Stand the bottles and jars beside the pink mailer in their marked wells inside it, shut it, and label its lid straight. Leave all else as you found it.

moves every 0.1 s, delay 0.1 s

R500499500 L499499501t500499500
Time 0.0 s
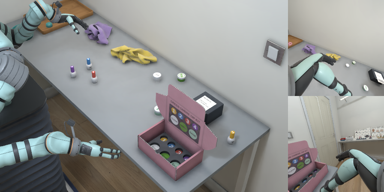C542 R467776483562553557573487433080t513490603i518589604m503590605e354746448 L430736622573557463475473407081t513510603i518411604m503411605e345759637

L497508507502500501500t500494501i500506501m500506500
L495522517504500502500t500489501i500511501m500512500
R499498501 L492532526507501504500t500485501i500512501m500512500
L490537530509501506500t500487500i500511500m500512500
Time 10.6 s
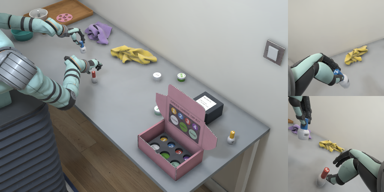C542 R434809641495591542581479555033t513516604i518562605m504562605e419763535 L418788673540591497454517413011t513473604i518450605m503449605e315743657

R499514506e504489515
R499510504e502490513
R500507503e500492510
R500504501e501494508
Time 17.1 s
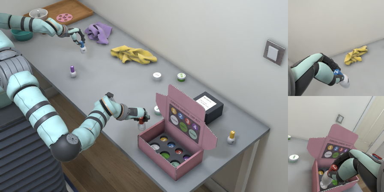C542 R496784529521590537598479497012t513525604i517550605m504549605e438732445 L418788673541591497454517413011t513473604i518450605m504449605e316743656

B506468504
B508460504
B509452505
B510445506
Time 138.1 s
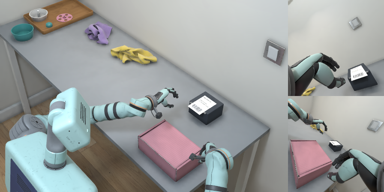C542 R553790483470592525537487592021t513522604i518556606m503556605e540789389 L533789561561574530460561431031t513482604i518439606m503439605e426795542

L528507503511506512500e525477497
L523506503509505510500
L516505502507504508500
L509503501504503505500
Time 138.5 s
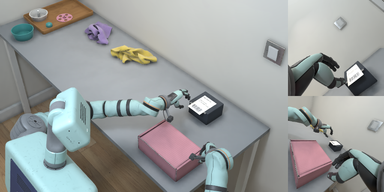C542 R553790483470592525537487592021t513522604i518556606m503556605e540789389 L545793563550578538444562445031t513482604i518439606m503439605e436785541

L503501500502501502500
L500499500
hold
hold
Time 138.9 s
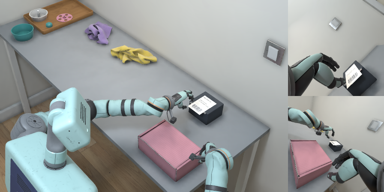C542 R553790483470592525537487592021t513522604i518556606m503556605e540789389 L547794564547579540440562449031t513482604i518439606m503439605e438783540

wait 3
R498498500
hold
hold
L501509503
L505520506500501500500
L507525506
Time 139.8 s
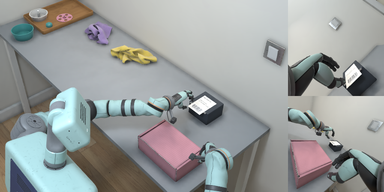C542 R553790483470592525537487592021t513522604i518556606m503556605e540789389 L548796564547579540440562449031t513482604i518439606m503439605e438784540

L507524507
L507522507
L507519507
L509512508
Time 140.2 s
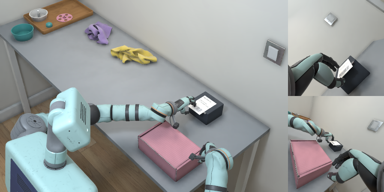C542 R553790483470592525537487592021t513522604i518556606m503556605e540789389 L552808567547579539439561450031t513482604i518439606m503439605e442786536

L509505509
L507501507
L505499505
L503497503
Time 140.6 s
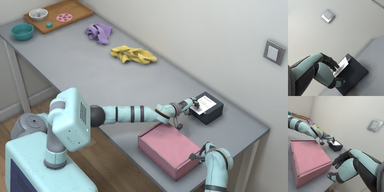C542 R553790483470592525537487592021t513522604i518556606m503556605e540789389 L556812571547579539439561450031t513482604i518439606m503439605e447784532

L500498501
hold
hold
hold
hold
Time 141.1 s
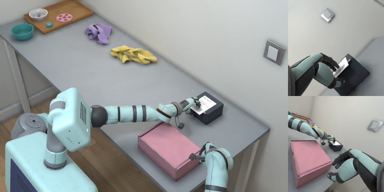C542 R553790483470592525537487592021t513522604i518556606m503556605e540789389 L558812572547579540439562450031t513482604i518439606m503439605e449782530

hold
L497497499
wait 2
L498498500
hold
Lt500497500i500505500m500503500
Lt500495500i500507500m500505500
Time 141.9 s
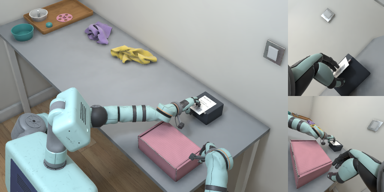C542 R553790483470592525537487592021t513522604i518556606m503556605e540789389 L558812572547579539439562450031t513482604i518439606m503439605e449782531

Lt500495500m500505500
Lt500496500i500507499m500505500
Lt500496500i500507499m500505500
Lm500505500
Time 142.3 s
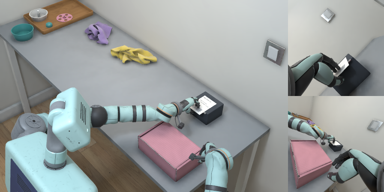C542 R553790483470592525537487592021t513522604i518556606m503556605e540789389 L558812572547579540439562450020t513477604i518446606m503444605e449782531

Lt500496500i499500500m500505500
Lt500496500m500501500
Lt500496500m500500499
Lt500499500i500501500m500502499
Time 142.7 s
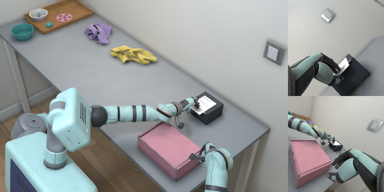C542 R553790483470592525537487592021t513522604i518556606m503556605e540789389 L557812572547579540439562450013t513474605i518449605m503447606e449782531

Lt500496499i500504499m500504499
Lt500494498i500505499m500505499
L498498500
L499495500
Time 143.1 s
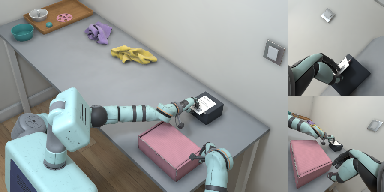C542 R553790483470592525537487592021t513522604i518556606m503556605e540789389 L558811572547579540439562450011t513472604i517450605m503447606e449782531

L500491500
L500488501t501495499i500504499
L500487501t501494499i500503499m500502500
L501486501t501494498i500503498m500502499
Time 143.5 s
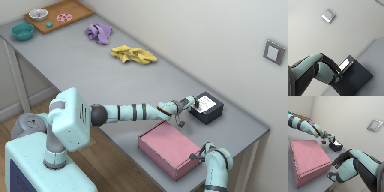C542 R553790483470592525537487592021t513522604i518556606m503556605e540789389 L558809572547579540439562450003t513468603i517453604m503451605e449781531

L501485501t501495498i500504499m500503499
L500489500
hold
L498497499t501496499
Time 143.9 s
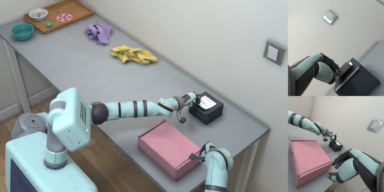C542 R553790483470592525537487592021t513522604i518556606m503556605e540789389 L559804573547579540439562450000t513465602i518455604m503454604e450779531

Lm500501500
Lt501495499
L499493500i500504499m500502500
L501487502
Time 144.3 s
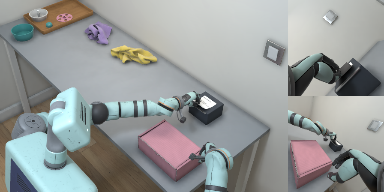C542 R553790483470592525537487592021t513522604i518556606m503556605e540789389 L559804573547579540439562450000t513465603i518455604m503454604e450779531

L503483504t501495498i499505498
L504480504t501494498i499505498m500503499
L504478505
L504476505
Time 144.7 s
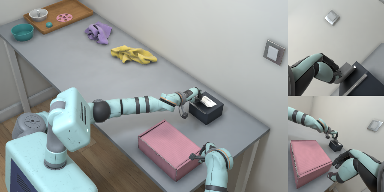C542 R553790483470592525537487592021t513522604i518556606m503556605e540789389 L561798575547579539439562450000t513465603i517456604m503455604e453774530

L498478495501500499500
L487482480502500497500
L476486468504500495500
L470489460506500493500i500505498e471532516
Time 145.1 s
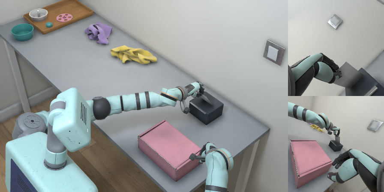C542 R553790483470592525537487592021t513522604i518556606m503556605e540789389 L561790572549577540440563451000t513465603i517456604m503455604e451773533

L468491456506500492500e474531509
L467492454506500492500e478531502
L467492454506499492500t500494498e482531497
L468494455506499492500e485529493
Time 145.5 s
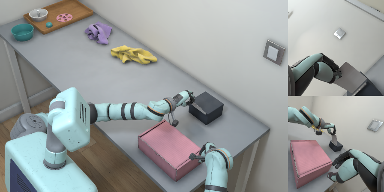C542 R553790483470592525537487592021t513522604i518556606m503556605e540789389 L548785554557568547448573457000t513465603i517456604m503455604e439787538

L468498455507500492500e486529489
L468502454507500492500e487529486
L470505455505499494500e490527484
L473506458e493523482
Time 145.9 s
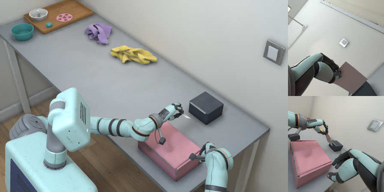C542 R553790483470592525537487592021t513522604i518556606m503556605e540789389 L535784534564556553457583464000t513465603i517456604m503455604e432800534

L479505466501500499500
L485503477
L490502487
L494501494
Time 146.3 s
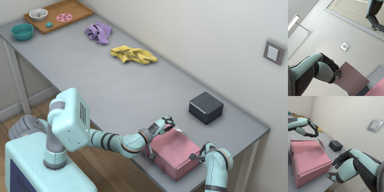C542 R553790483470592525537487592021t513522604i518556606m503556605e540789389 L526786520565553554459585466000t513465603i517456604m503455604e429808527

hold
L498499499
hold
hold
